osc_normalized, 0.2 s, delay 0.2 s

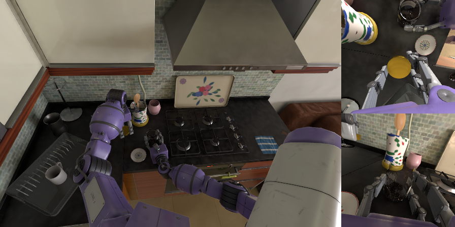R 643 211 40, 92 33 -20, 34 -94 1, 68. L 635 368 133, 0 0 -100, -87 -49 0, 59. Camera 67 178 931, 66 -7 -75, -2 -100 8

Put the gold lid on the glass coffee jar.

[-0.003, 0.005, 0.000, 0.000, 0.000, 0.000, 0.08, 0.028, -0.279, 0.000, -0.008, 0.002, -0.002, 0.12]
